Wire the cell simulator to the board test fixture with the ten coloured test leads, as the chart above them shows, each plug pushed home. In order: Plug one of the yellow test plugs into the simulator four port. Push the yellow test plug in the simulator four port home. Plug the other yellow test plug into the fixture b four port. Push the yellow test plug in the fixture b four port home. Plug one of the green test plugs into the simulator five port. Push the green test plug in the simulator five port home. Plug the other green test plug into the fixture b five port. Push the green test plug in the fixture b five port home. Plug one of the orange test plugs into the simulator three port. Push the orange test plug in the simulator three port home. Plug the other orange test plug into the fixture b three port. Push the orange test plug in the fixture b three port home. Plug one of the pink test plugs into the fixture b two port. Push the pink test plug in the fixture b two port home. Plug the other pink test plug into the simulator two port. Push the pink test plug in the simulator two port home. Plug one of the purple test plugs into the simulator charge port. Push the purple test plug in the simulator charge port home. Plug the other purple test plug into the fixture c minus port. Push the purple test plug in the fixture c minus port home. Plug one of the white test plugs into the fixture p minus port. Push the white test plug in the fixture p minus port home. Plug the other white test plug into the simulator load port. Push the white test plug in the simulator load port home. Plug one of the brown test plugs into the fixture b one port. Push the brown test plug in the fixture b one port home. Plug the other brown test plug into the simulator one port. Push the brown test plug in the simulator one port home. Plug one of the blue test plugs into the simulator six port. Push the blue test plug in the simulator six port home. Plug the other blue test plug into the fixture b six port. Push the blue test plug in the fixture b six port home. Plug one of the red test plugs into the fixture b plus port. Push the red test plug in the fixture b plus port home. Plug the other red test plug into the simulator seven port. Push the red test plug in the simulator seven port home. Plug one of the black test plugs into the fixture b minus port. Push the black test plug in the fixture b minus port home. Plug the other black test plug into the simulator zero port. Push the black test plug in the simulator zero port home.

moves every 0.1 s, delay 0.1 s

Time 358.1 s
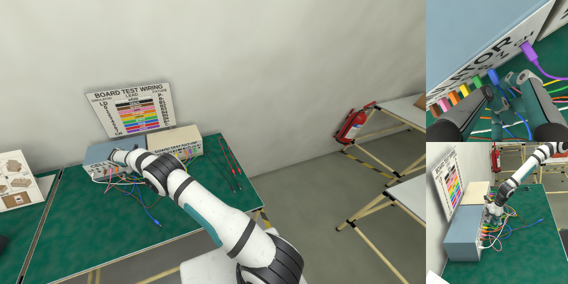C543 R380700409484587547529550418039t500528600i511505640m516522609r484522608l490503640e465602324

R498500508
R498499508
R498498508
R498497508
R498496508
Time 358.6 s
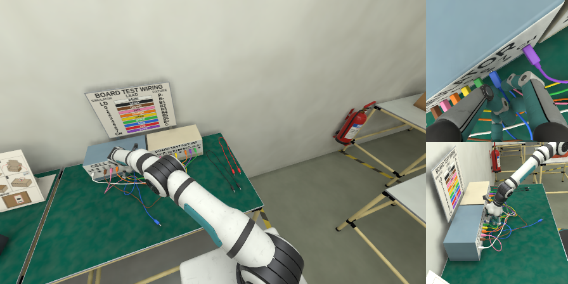C543 R380699410484587547529550418039t500528600i511509639m516522609r484522608l490506639e465605326

R499496506l508495497
R499495505l508495497
R499496505
R499498504
R500499500
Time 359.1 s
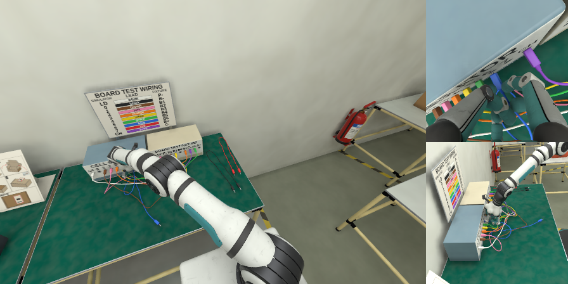C543 R380699411484587547529549418039t500528600i511511638m516522609r484522608l489503641e465605325

R502500496
R503500493
R503499493
R502498495
hold
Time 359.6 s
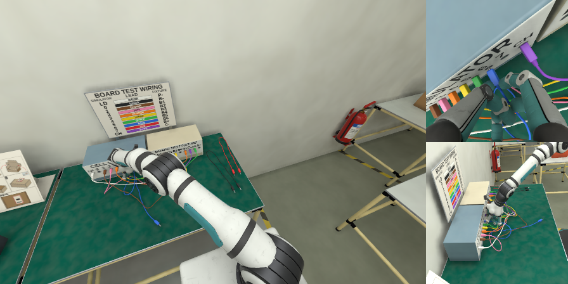C543 R381700408483587547529550419039t500528600i510503640m516522609r484522608l489495643e466600323

hold
Ri506498500l494498500
Ri506497500
Ri506497500l494499500
Ri505496500l494499500
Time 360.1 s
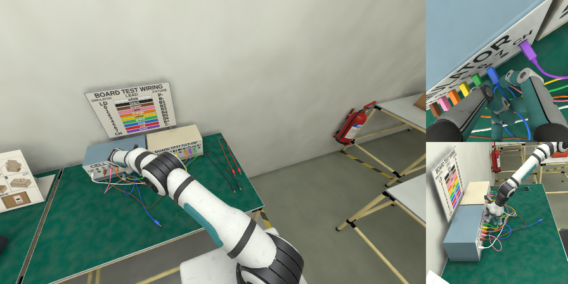C543 R381699407483586547529550419039t500528600i515501640m516522609r484522608l485493642e466600323

Ri505496500l494499499
Ri506498501l494499499
R502499499i504500501l492499501
Ri501501501l492499504
Rl495500504
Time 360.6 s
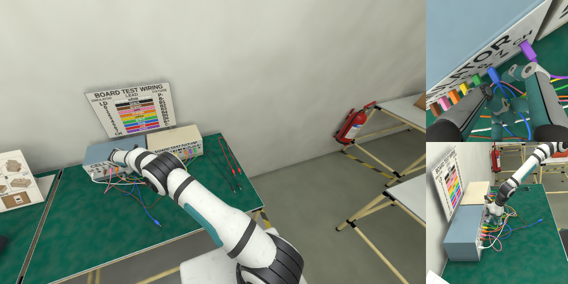C543 R381699407483587547529550419039t500528600i521498641m516522609r484522608l480492640e466600323

Rl499501503
Rl502501502
Rl503501502
Rl501500502
R502500498l499499502
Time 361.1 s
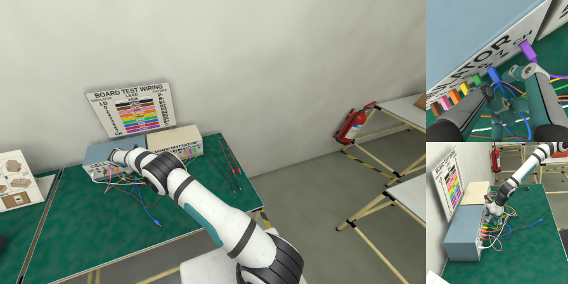C543 R381699407483586547529550419039t500528600i521499641m516522609r484522608l483493642e466600323

R503501496l496498501
R503501495l493499500
R502501495l493501499
Rl492503499
R502499499l493503500
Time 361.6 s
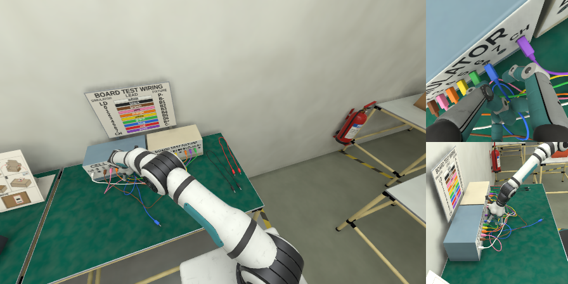C543 R381700406483587547529550419039t500528600i521499641m516522609r484522608l480492641e466599323

Rl495503502
Rl499501503
Ri492497500l506502501
Rl506501501
Ri493498500l506501500
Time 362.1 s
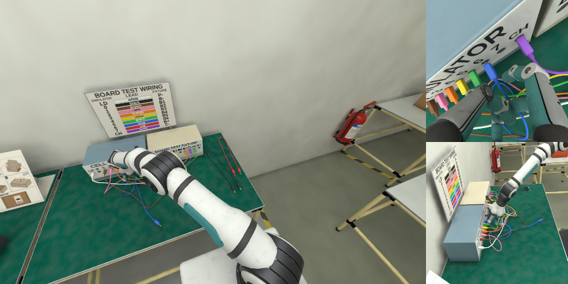C543 R381700406483586547529550419039t500528600i517497642m516522609r484522608l480495642e466599323

Ri493501499l507500500
Ri493502498l507501499
Ri492502497l508502498
Ri492502497l509503496
Ri492502497l509503496
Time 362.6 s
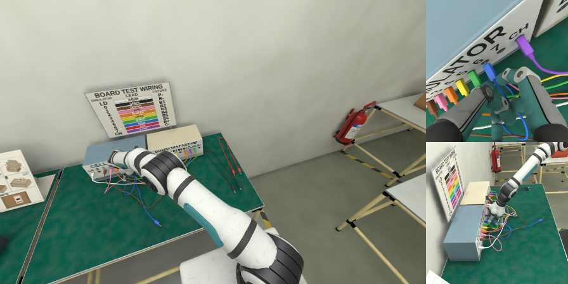C543 R382700406483587547529550419039t500528600i510497642m516522609r484522608l489496642e466599323

Ri491502496l510503495
hold
Ri490501494
R501499499
Rl508502494
hold
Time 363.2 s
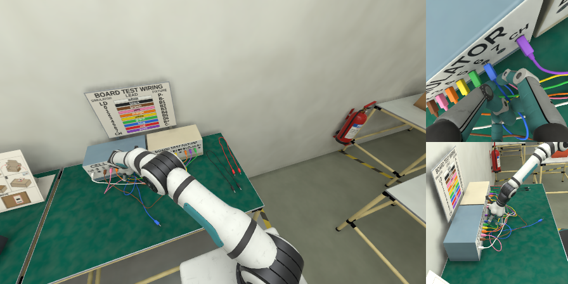C543 R381700406483586547529550419039t500528600i510498643m516522609r484522608l491497643e466599323

R500498501
R499497504
R499497507
R498497509
R498497509
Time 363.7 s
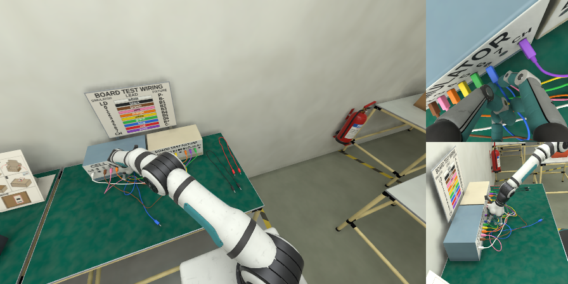C543 R381700408484587547529550418039t500528600i511503642m516522609r484522608l491501641e465600324

R498496510
R498496509i490492496l507495497
R498496508i491489498
R498496508l506493499
R498495508i489491496l508495497
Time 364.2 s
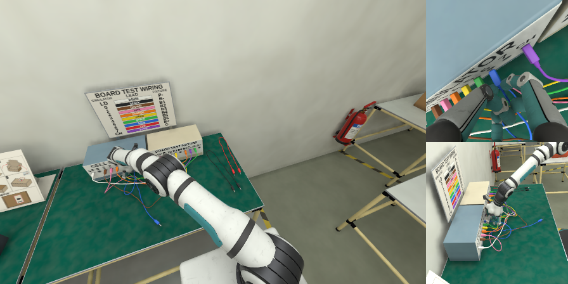C543 R380699410484587547529549418039t500528600i511508641m516522609r484522608l491504640e465604325

R499496506
R499497506
R499499505
R499500504
R501500501
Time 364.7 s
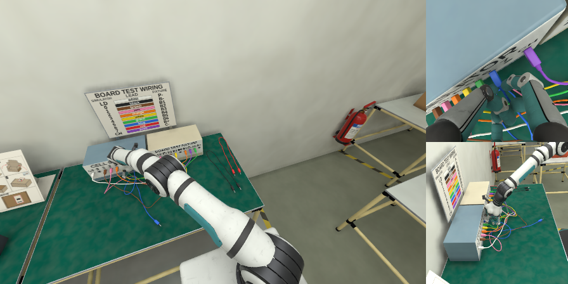C543 R379699411484587547529550418039t500528600i511510640m516522609r484522608l491504640e465605325

R502499497
R503498494
R504498492
hold
R502497497i489497494l508502495
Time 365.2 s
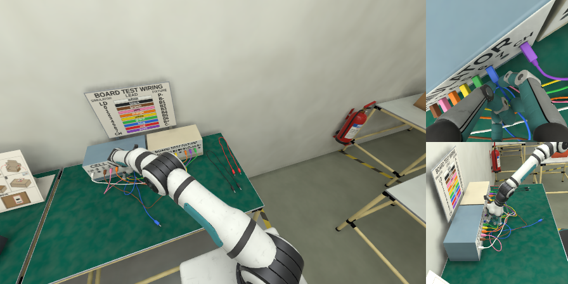C543 R381699407483587547529550419039t500528600i511501642m516522609r484522608l491498642e466600323

Ri489499493
hold
Ri504498500l495498500
Ri506498500l494498500
Ri506498500l494498500
Ri506498500l494498500
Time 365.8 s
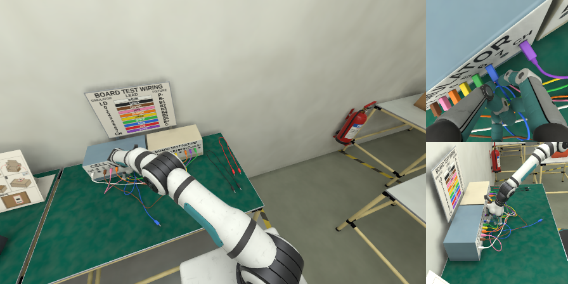C543 R381699407483586547529550419039t500528600i514500642m516522609r484522608l487497641e466600323

Ri506497501l493498502
Ri503496503l496498504
Ri500497503l501500502
Rl504500501
Rl504500501
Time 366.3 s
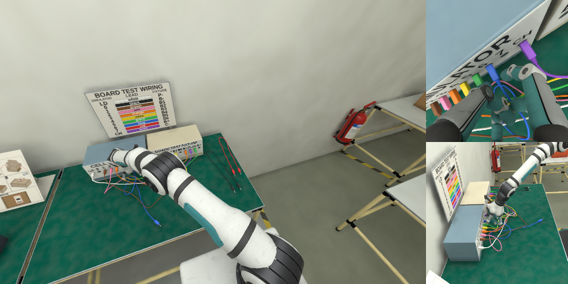C543 R381699407483586547529550419039t500528600i520496645m516522609r484522608l483495643e466600323

hold
Rl497499503
Rl495499502
Rl493499502
Rl491499502
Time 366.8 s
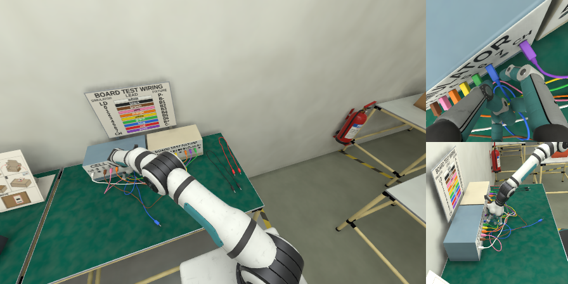C543 R381699407483586547529550419039t500528600i518496645m516522609r484522608l486495645e466600323

R502497497l490500502
R502495495l489500502
R504489489l490501503
R507484484499501500500l492501503
R512484479497508502500l501500501
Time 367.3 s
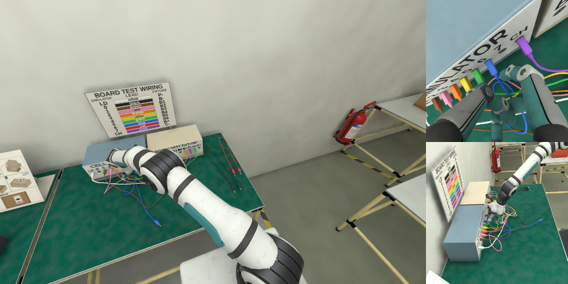C543 R383695403483587547529550418039t500528600i518496645m516522609r484522608l474495647e467593321

R516490476494516503500i499499501l507500500
R521500474490528504500l508500499
R525510472487540506500l506500499
R527514469486547505500
R528514467487549504500l502500500
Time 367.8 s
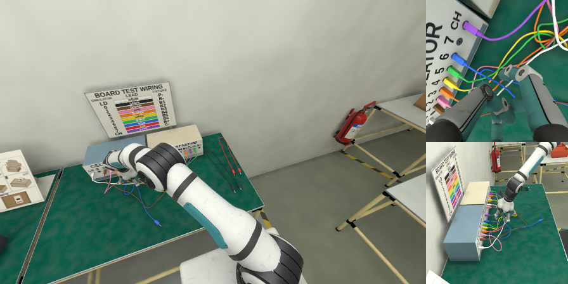C543 R394697389500594535472534410039t500528600i517495646m516522609r484522608l481495647e468586318

R528512464488550502500
R528510462489550499500
R526507461491550497500
R524505459493550494500
R523501458494550491500
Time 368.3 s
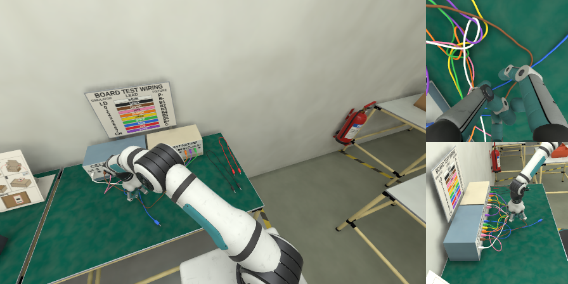C543 R409703367522597507409523465039t500528600i517495646m516522609r484522608l482495647e467586316

R522499457495549489500
R521497458497547487500
R519495459498544485500
R516498465498536486500
R513505473499526488500
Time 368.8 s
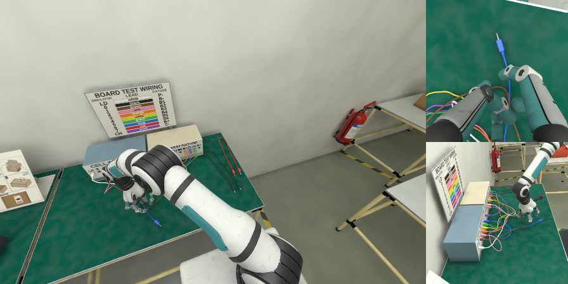C543 R419702345538590478420544539039t500528600i517495646m516522609r484522608l482495647e466586316

R511512483499515493500
R508517490499506497500
R505514495
R503508497
hold
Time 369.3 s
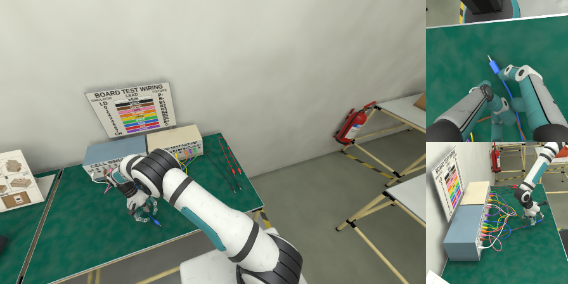C543 R423708340541586471429550550039t500528600i517495646m516522609r484522608l482495647e465590316

hold
hold
R503501499
R505503497
R508508495
R509512494
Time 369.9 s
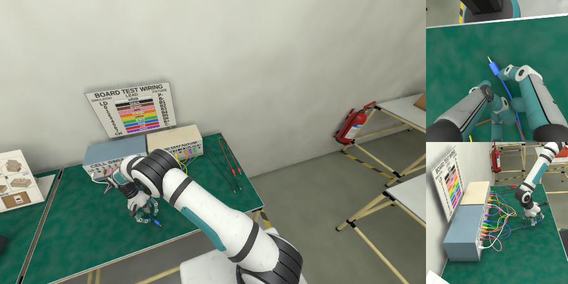C543 R424710339541586471429550549039t500528600i517495646m516522609r484522608l482495647e465590316

R507514495
R504514497
R502510499
R501505499
hold
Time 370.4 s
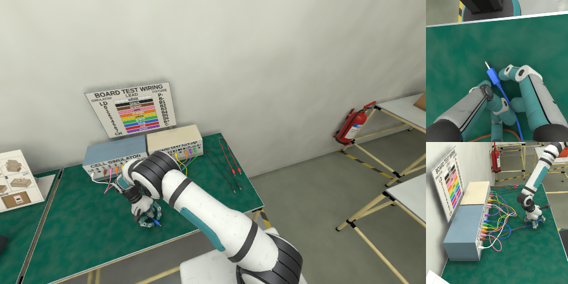C543 R426717338541586471429550549039t500528600i517495646m516522609r484522608l482495647e464593317

hold
hold
Ri491503497l509503497
Ri487504493l513504493
Ri487504493l513504493
Ri488503492l513503492
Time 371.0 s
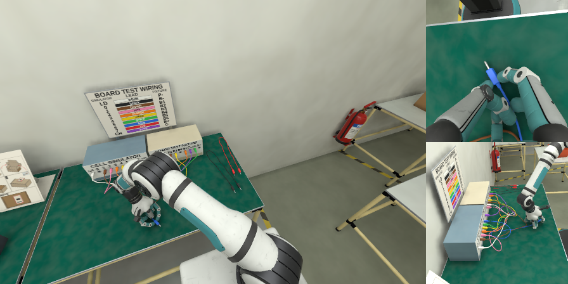C543 R426717337541586471429550549039t500528600i512497644m516522609r484522608l488497645e464593317

Ri487502492l513502492
Ri487501492l513501492
hold
hold
hold
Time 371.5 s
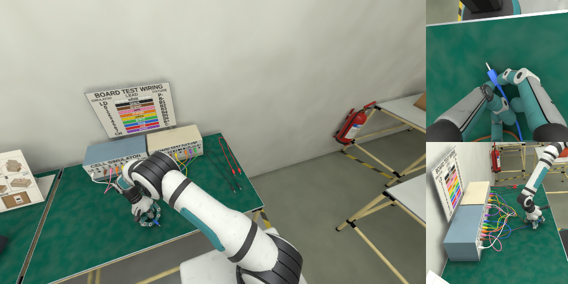C543 R426717337541587471429550549039t500528600i511498643m516522609r484522608l488498644e464593317

R501495500
R502489500
R502475500501499501500
R503462502502496502500
R506455511502487505500
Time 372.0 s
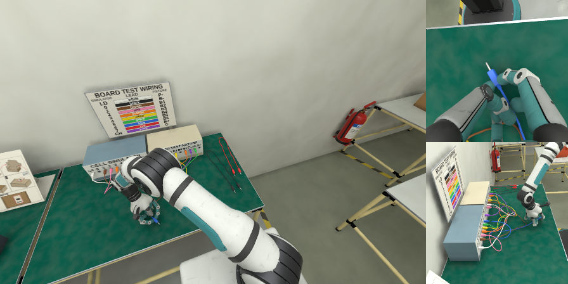C543 R426710338541587473428549549039t500528600i511498643m516522609r484522608l488498644e465589316

R510458521502477507500
R515470532502465508500
R518484540502456508500
R520493544500453506500
R521497545499451503500
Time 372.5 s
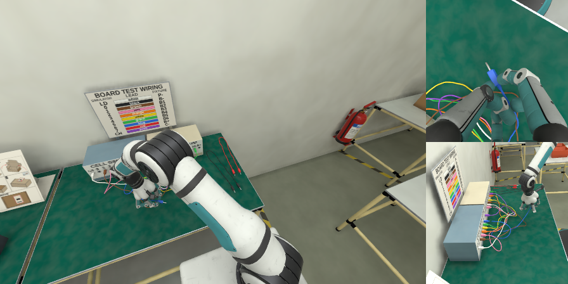C543 R433694357535594501407535491039t500528600i511498643m516522609r484522608l488498644e476569313

R522500546499451501500
R522500546500451500500
R523499546501451499500
R523499546502450499500
R523500547504450498500
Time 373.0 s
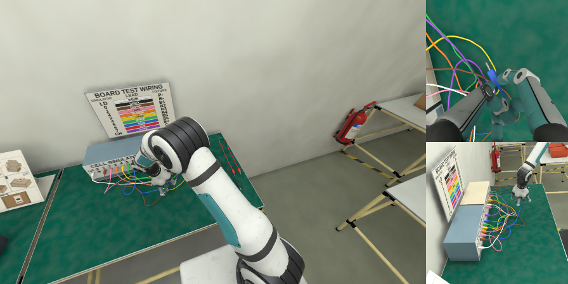C543 R443694381523594526444535424039t500528600i511498643m516522609r484522608l488498644e483565316

R524500548506451497500
R523501549508453498500
R519502550509456499500
R512505547508466500500
R505507542506478501500
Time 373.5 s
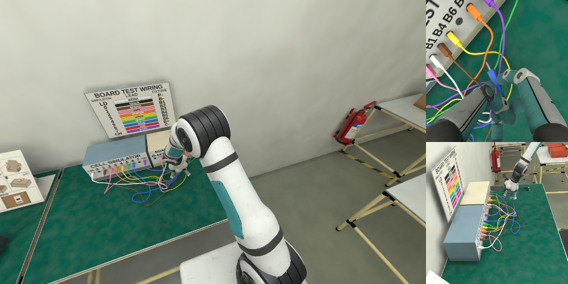C543 R453696410493588546525547415039t500528600i511498643m516522609r484522608l488498644e496563327

R499507534504488502500
R495506526
R496503516
R499501507
R501500502
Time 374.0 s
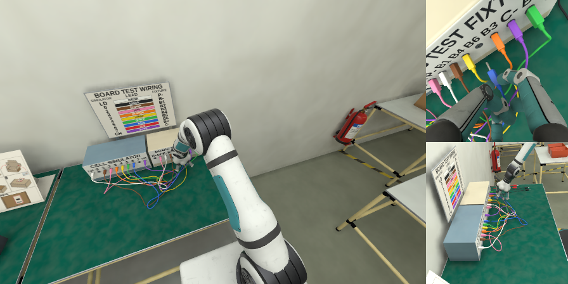C543 R451698422486587548533550420039t500528600i511498643m516522609r484522608l488498644e497570333

hold
R501499500
hold
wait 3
R501499500501500500500
R501499502
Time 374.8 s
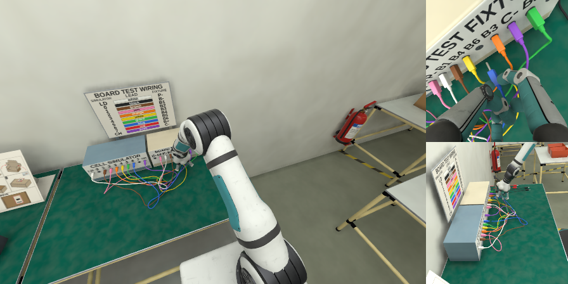C543 R451699423486587548533550420039t500528600i511498643m516522609r484522608l488498644e497570333

R501500505501499501500
R500500509501499501500
R498499511501499500500
R497498513
R497499512
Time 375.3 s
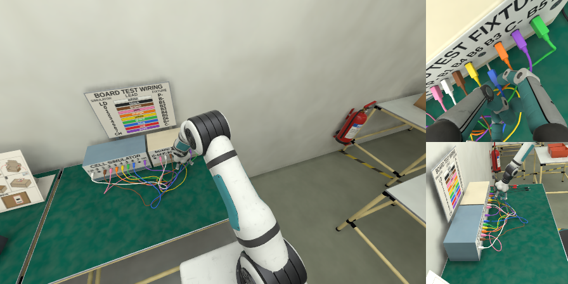C543 R450699428485586550534551421039t500528600i511498643m516522609r484522608l488498644e496573336

R497499510
R499498506
R501499503
hold
hold
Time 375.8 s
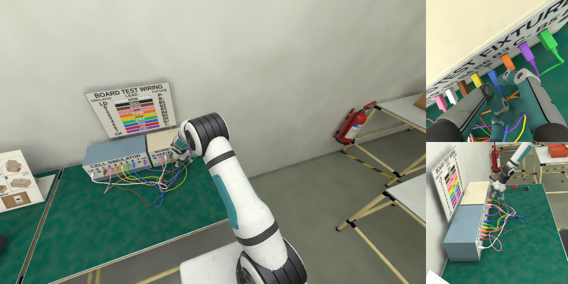C543 R448699431485586550534551421039t500528600i511499643m516522609r484522608l488499644e496575337

hold
R500498502
R499497504
R499497505
R499498505
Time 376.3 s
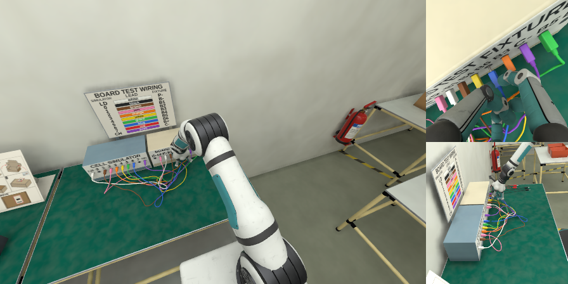C543 R448699432486586549534551421039t500528600i511501642m516522609r484522608l488501643e496576338

R500500504
R501500502
R501499500
R501499499
R501498499
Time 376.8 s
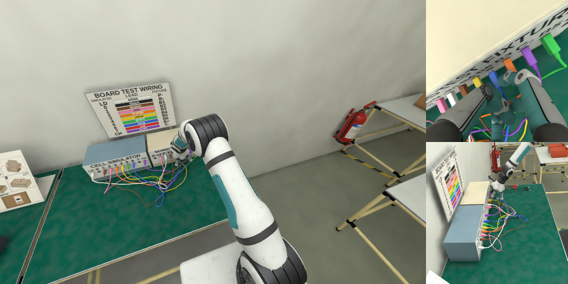C543 R448699433485586550534551421039t500528600i511501642m516522609r484522608l488500643e496576338

hold
hold
hold
Ri506498500l494498500
hold
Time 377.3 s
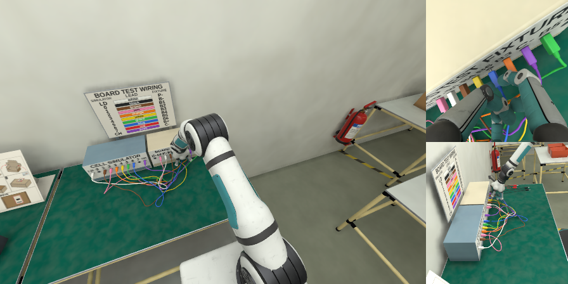C543 R448699433485586550534551421039t500528600i512500642m516522609r484522608l487500643e496576337

Ri506497500l494497500
Ri506497500l494497500
Ri506498500l494498500
Ri504499499l494499499
Rl493500499
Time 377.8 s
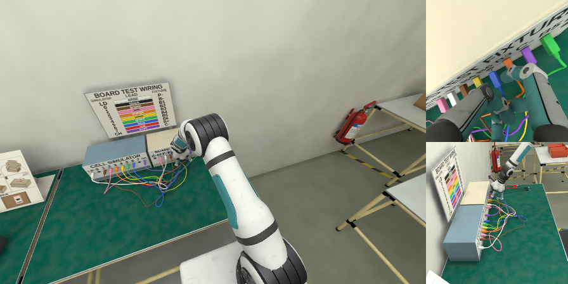C543 R448699433485586550534552421039t500528600i520497641m516522609r484522608l481496641e496576337

Ri502500500l492500500
Ri501500500l491501502
Ri501501501l492501504
Rl497503503
Ri501501502l500504502
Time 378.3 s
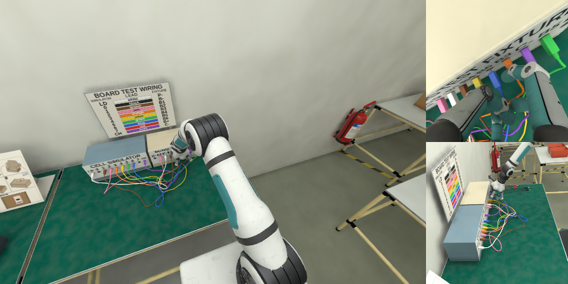C543 R448699433485586550534552421039t500528600i520497641m516522609r484522608l478496640e496576337

R501500498i501501502l502504501
R502501496500501500500l502504501
R502502493499502500500l501502502
R503502491499502500500i501501499l498499503
R503501492499502499500i501500498l496496502
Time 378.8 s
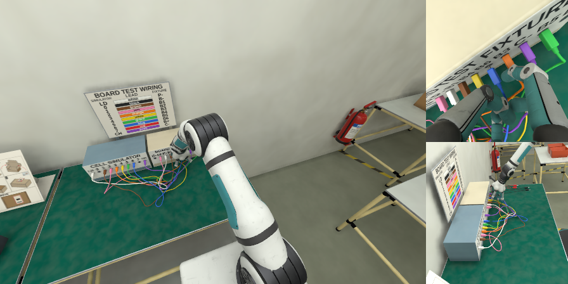C543 R448699431486586549533551420039t500528600i520498643m516522609r484522608l481500643e496575337

R502500495l495495501
Ri500499500l495494499
Rl495495499
Rl495497499
Ri493498500l503499502
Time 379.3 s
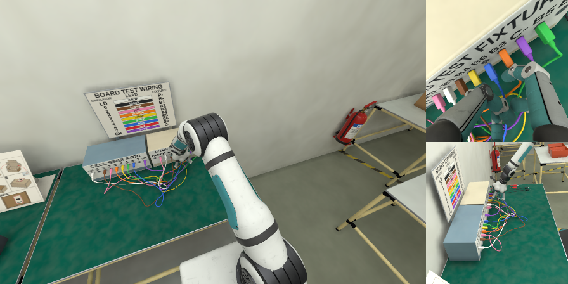C543 R449700429488586549532550420039t500528600i521497642m516522609r484522608l477493641e495575336

Ri493499500l506501501
Ri493499500l506502501
Ri493501500l506502500
Ri493502499l506502500
Ri492503497l507502499
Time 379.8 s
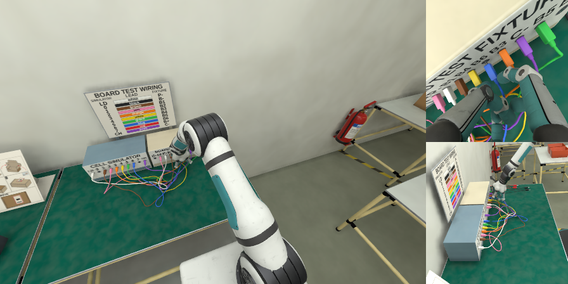C543 R449700429488586549532550420039t500528600i512496642m516522609r484522608l485495643e495575336

Ri491503496l508503497
Ri491502495l509503496
Ri491502495l509503495
Rl510503495
hold
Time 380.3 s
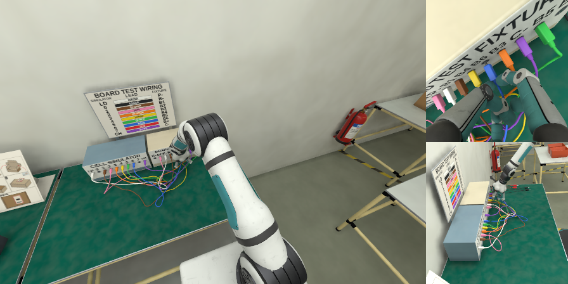C543 R449700430488586549532550420039t500528600i509498642m516522609r484522608l489497642e495575336

Rl509502495
Ri490501494
R501499499
R500499501
R499498504
R498498507
R497498510500500501500
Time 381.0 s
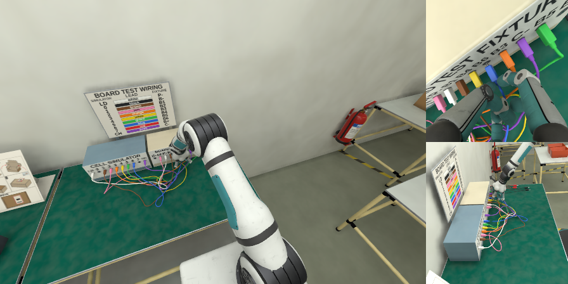C543 R448699431488587549532550419039t500528600i510502642m516522609r484522608l490501642e495576337

R497498510
R497497510i490495495l508496497
R497497510i491492497l508493498
R498496510l507492498
R498496509i489492496l508493497
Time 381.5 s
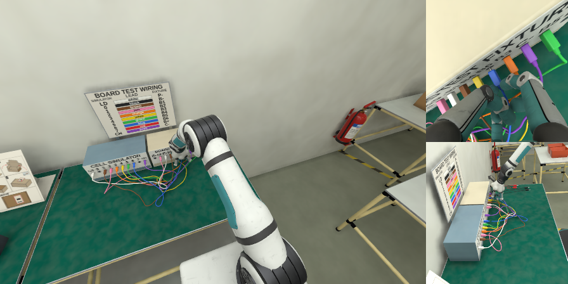C543 R447699434488587548532549419039t500528600i510507640m516522609r484522608l490506640e494577339

R498496508
R498498506l509495497
R498498506
R498500506
R499501505
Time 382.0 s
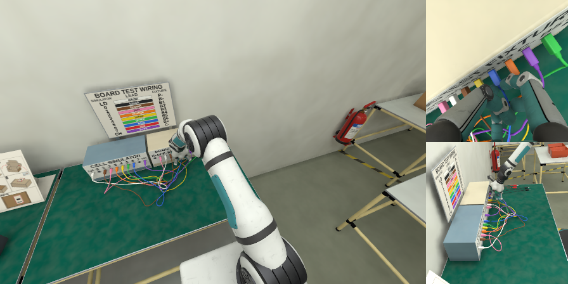C543 R447699435488587548532549419039t500528600i511508640m516522609r484522608l490506640e494578339

R500500501
R501500497
R502500495
R503499494
R502498495
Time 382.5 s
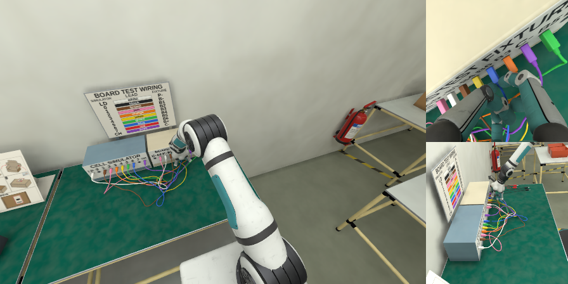C543 R448699432487586549532550419039t500528600i510501642m516522609r484522608l491500642e495576337

hold
R501498499
hold
Ri506498500l494498500
hold
Ri506498500
Ri506498500l494498500
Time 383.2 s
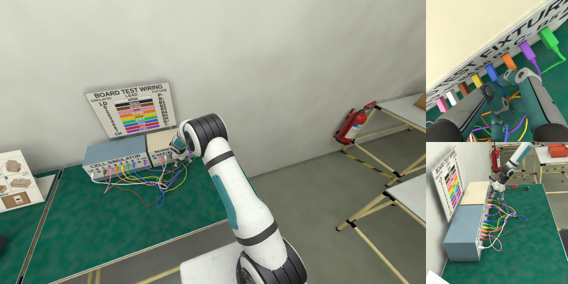C543 R448699431487586549532550420039t500528600i514499642m516522609r484522608l487498642e495575337

Ri505497501l494497502
Ri503498502l493496504
Rl492495505
Rl491495505
Ri499500500l490494505
